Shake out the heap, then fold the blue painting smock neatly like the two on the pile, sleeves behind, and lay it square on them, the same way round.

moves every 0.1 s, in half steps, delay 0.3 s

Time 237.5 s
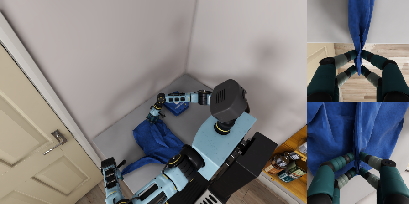C550 R494776432464587466438450440000t518490629i519506628m481508629r481492629e589716441 L442774328500600500569500428001t518511629i519493628m481492629r481508629e476684268

R482504485513502488500
R482504485514502486500
R485502488512502490500
R491502490510500491500i500476485r500526484
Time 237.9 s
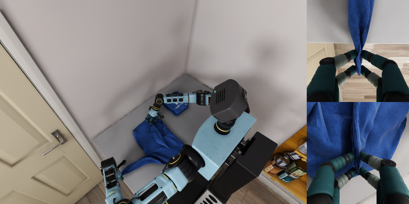C550 R492777431469590469436456437000t518490629i519506628m481508629r481492629e586715440 L442774328500600500569500428001t518511629i519493628m481492629r481508629e476684268

R496500494t501510495i500485491m500484491r500517490
Rt501495500i500504500m500503499r500498499
Rt500485502i500518503m500517502r500484502
Rt500483502i500521503m500519503r500481502
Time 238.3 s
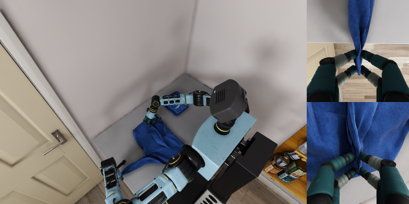C550 R490778429475594475433465435000t518490629i519506628m481508629r481492629e580713437 L442774327500600500569500428001t518511629i519493628m481492629r481508629e476684268

Rm500517503
Rt500495501i500508501m500508501r500492501
Rt500499500r500498500
hold
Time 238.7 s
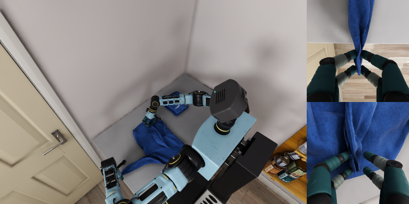C550 R489778429475594476432465435030t518476631i519522631m481522631r481478631e579713436 L442774328500600500569500428001t518511629i519493628m481492629r481508629e476684268

R503494499
R503488499501500498500m500499500
R504476501503500497500
R504466501503498497500
R505454504506498496500
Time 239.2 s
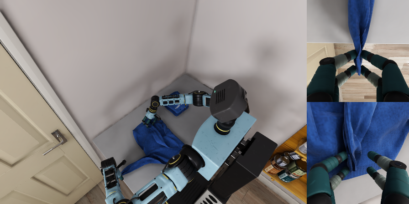C550 R489777429475594476432465435037t518474631i519526631m481527631r481474631e579713436 L442774328500600500569500428001t518511629i519493628m481492629r481508629e476684268

R506446506508496494500
R508450507509496493500
R509458510509496493500
R510474512510494491500
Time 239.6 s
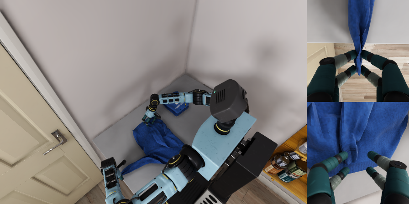C550 R490772429477595478432469434037t518474631i519526631m481526631r481474631e579711438 L442774328500600500569500428001t518511629i519493628m481492629r481508629e476684268

R514484515512490490500
R516494521512486490500
R522498527513484488500
R526500535513484488500e494478506
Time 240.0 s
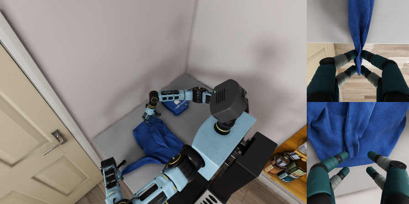C550 R491765431482597483433476430037t518474631i519526631m481526631r481474631e578707439 L442774328500600500569500428001t518511629i519493628m481492629r481508629e476684268

R532500541515484488500e497480509
R536502549515486488500
R537502551515486488500
R536504549512488490500
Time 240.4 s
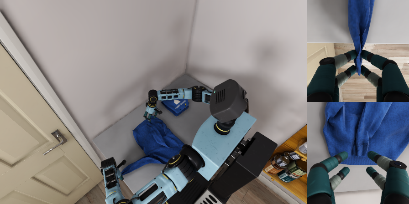C550 R494765436491599489438486423037t518474631i519527631m481526631r481474631e576705440 L442774327500600500569500428001t518511629i519493628m481492629r481508629e476684268

R531504543510488491500
R525504532506492494500
R516502521506494496500
R510500512
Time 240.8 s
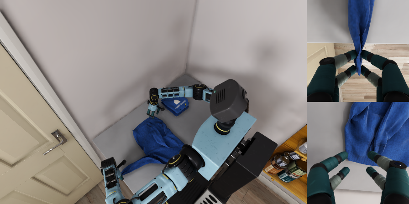C550 R500766445497600497444496417037t518474631i519527631m481526631r481474631e578702442 L442774328500600500569500428001t518511629i519493628m481492629r481508629e476684268

hold
hold
hold
R503504499t500505500i500495500m500495500r500505500
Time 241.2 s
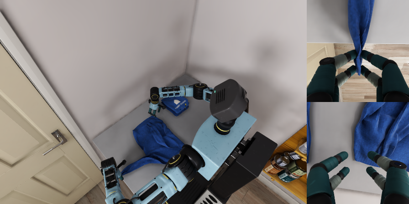C550 R502766448500600499447499415037t518474631i519527631m481526631r481474631e579702443 L442774328500600500569500428001t518511629i519493628m481492629r481508629e476684268

R503512499
R501524498500498500500t500502500i500498500m500499500r500502500
R501532498t500505499i500491498m500492498r500508498
R501538498t500501500i500499500m500499500r500501500
R501540498499496502500t500504499i500493498m500493498r500506498
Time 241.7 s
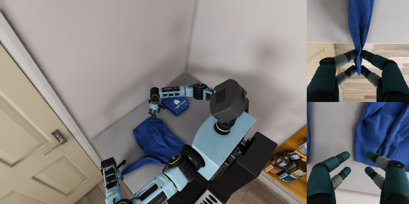C550 R502768448500600500447500415029t518478631i519523631m481522631r481478631e579702443 L442774328500600500569500428001t518511629i519493628m481492629r481508629e476684268

R501542498t500499501i500502501m500502501r500498501
R500540500502496501500
R500532500i500503501
R503524499
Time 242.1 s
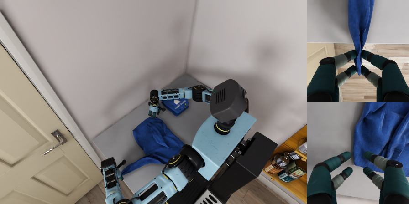C550 R502774448500600499448499414022t518480630i519518630m481518630r481482630e577704441 L442774328500600500569500428001t518511629i519493628m481492629r481508629e476684268

R503512499m500501500
hold
R503500499
hold
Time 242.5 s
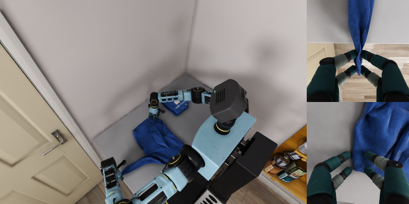C550 R502780448500600500449500414026t518479631i519521631m481521631r481479631e576707438 L442774327500600500569500428001t518511629i519493628m481492629r481508629e476684268

hold
R502500501
R502502501
R503506499
R503508499
R504508499
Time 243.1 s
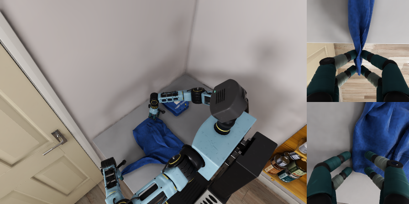C550 R501780448500600500449500414026t518479632i519521631m481521631r481479631e576707438 L442774328500600500569500428001t518511629i519493628m481492629r481508629e476684268

R504508501
R504508501
R503508499
R503508499
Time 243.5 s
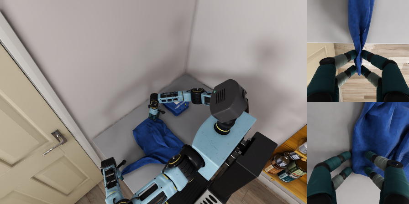C550 R501782448500600500449500414026t518479632i519521631m481521631r481479631e575707437 L442774328500600500569500428001t518511629i519493628m481492629r481508629e476684268

R502498501
R504498501
hold
Ri500501500
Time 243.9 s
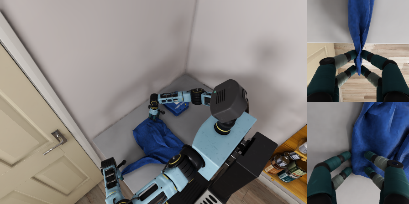C550 R501783448500600500450500414025t518479632i519520631m481521631r481479631e575708437 L442774327500600500569500428001t518511629i519493628m481492629r481508629e476684268

hold
hold
Rt500503500i500497500m500497500r500503500
Rt500505498i500494498m500494498r500506498
Rt500503500i500497500m500497500r500503500
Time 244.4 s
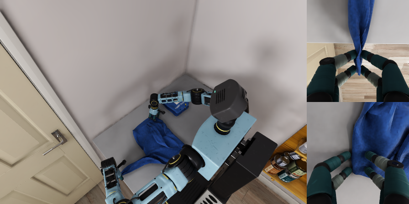C550 R501782448500600500449500414026t518479632i519521631m481521631r481479631e575708437 L442774327500600500569500428001t518511629i519493628m481492629r481508629e476684268

R504502499t500504499i500495499m500494499r500506499
Rt500506498i500492497m500491497r500509497
R503502499t500507498i500492498m500491497
R503502499t500503499i500496499m500496499r500504499
R503502499t500500501i500500501m500500501r500499501
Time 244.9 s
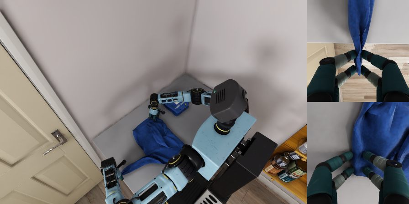C550 R501783448500600500449500414018t518483631i519517630m481517631r481484631e575708437 L442774328500600500569500428001t518511629i519493628m481492629r481508629e476684268

R504502501i500502501m500502501
R504502501t500499501i500503501m500503501r500497501
R503504499r500498501
R503502499i500503501m500502501r500498501
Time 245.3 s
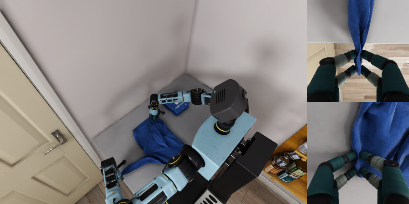C550 R501783448500600500449500414007t518488630i519511629m481510629r481490629e575708437 L442774327500600500569500428001t518511629i519493628m481492629r481508629e476684268

Ri500501501r500500501
Rt500503499i500498500m500497499r500504499
Rt500504498i500495499m500494498r500507497
Rt500510496i500486495m500485494r500516493
Rt500515493i500478488m500478488r500523487
Rt500516492i500477486m500475485r500525485
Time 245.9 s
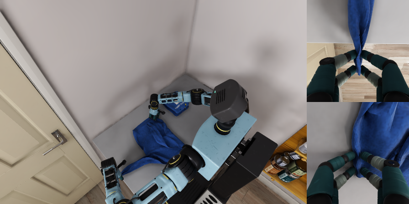C550 R502783448500600500449500414008t518488630i519512629m481511629r481488630e575708436 L442774327500600500569500428001t518511629i519493628m481492629r481508629e476684268

Ri500476486
hold
R504502499
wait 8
R502498501
R504494501
R502488501500502500500
R503482499
R501474498499504502500r500526485
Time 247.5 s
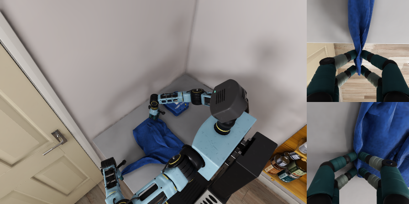C550 R501783448500600500449500414000t518492628i519507628m481508628r481492629e575708436 L442774327500600500569500428001t518511629i519493628m481492629r481508629e476684268

R499468496499506502500
R499466496500508500500
R498468493500508500500t500517492r500526484
R496472494500508500500
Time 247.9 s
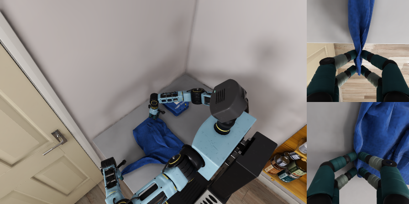C550 R501781448500600500448500414000t518492629i519507628m481508628r481492629e575707437 L442774328500600500569500428001t518511629i519493628m481492629r481508629e476684268

R494476492500508500500t500517491m500474484
R491478490500508500500
R490480488500510500500i500475485
R486482485500510500500
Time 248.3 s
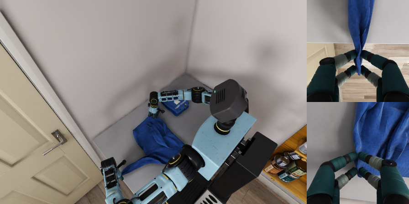C550 R501776447500600500445500417000t518492629i519507628m481508629r481492629e576706439 L442774327500600500569500428001t518511629i519493628m481492629r481508629e476684268

R486486485500512500500
R486490485500510500500
R486494485500510500500
R486498485500510500500
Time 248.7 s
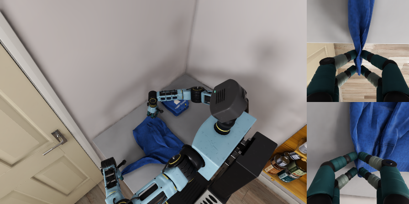C550 R498773445500600500440500420000t518492629i519507628m481508629r481492629e574705438 L442774328500600500569500428001t518511629i519493628m481492629r481508629e476684268

R486502485499510502500
R488508485499510502500
R488512485499510502500
R488516485500508500500
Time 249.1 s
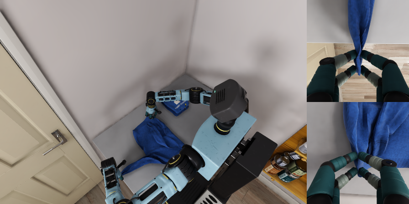C550 R496772443500600500435500424000t518492629i519507628m481508629r481492629e571704435 L442774328500600500569500428001t518511629i519493628m481492629r481508629e476684268

R488518487500508500500
R490518488500506500500
R493516489500506500500
R496512492
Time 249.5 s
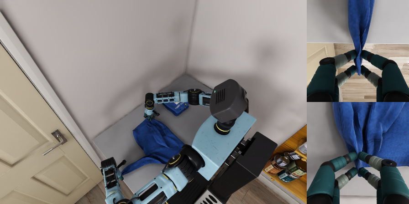C550 R493773440500600500431500427000t518492629i519507628m481508629r481492629e568704432 L442774328500600500569500428001t518511629i519493628m481492629r481508629e476684268

R499508496502504501500
R501504498
R503502499
hold
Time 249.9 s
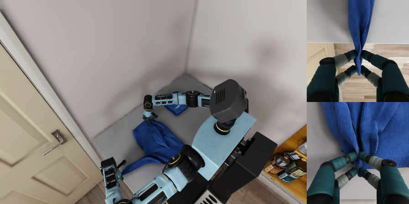C550 R491777439500600499429500430000t518492629i519507628m481508629r481492629e565705428 L442774327500600500569500428001t518511629i519493628m481492629r481508629e476684268

hold
hold
hold
hold
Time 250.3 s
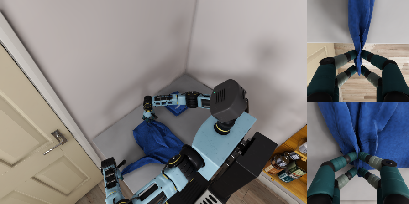C550 R491777438500600500428500431000t518492629i519507628m481508629r481492629e565705428 L442774328500600500569500428001t518511629i519493628m481492629r481508629e476684268

Rt501514492i500479487m500477486r500523486
Rt501502498i500493496m500492495r500508495
Rt500488501i500511502m500510501r500490501
Rt500484502i500518503m500517502r500483502
Rt500483503i500520504m500519503r500480503
Rt500491502i500512502m500512502r500488502
Rt500497501m500505501
Ri500501500m500501500
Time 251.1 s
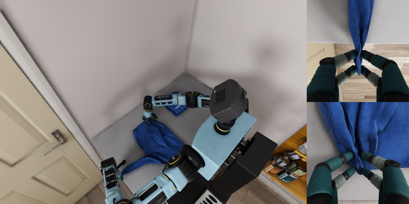C550 R491777438500600500428500431022t518480630i519518630m481518630r481483630e565705428 L442774328500600500569500428001t518511629i519493628m481492629r481508629e476684268

R504496499r500501500
R506494502
R509490505
R512484508499498502500
R517478511
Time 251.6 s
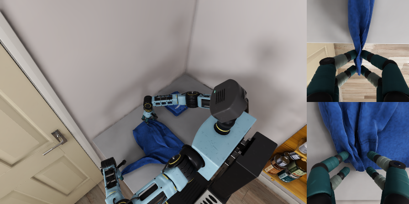C550 R491777438500600500428500431035t518474632i519525631m481525631r481475631e565705428 L442774328500600500569500428001t518511629i519493628m481492629r481508629e476684268

R519474513498498499500
R521472514498498499500
R521472514
R521472514500498500500
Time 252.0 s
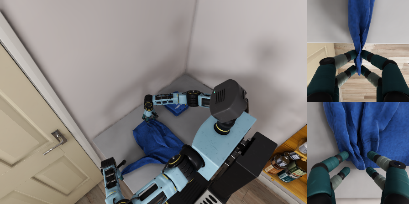C550 R492775440499600500428500430035t518474632i519525631m481525631r481475631e567705431 L442774327500600500569500428001t518511629i519493628m481492629r481508629e476684268

R520472516500498500500
R518472515
R519474513500498500500
R516478510500498500500
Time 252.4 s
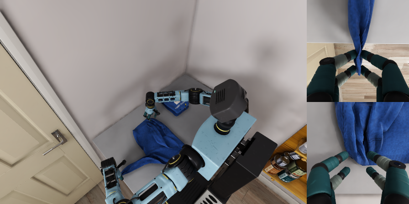C550 R495771442499600500429499429035t518474632i519525631m481525631r481475631e571704435 L442774328500600500569500428001t518511629i519493628m481492629r481508629e476684268

R513484507
R509490505
hold
hold
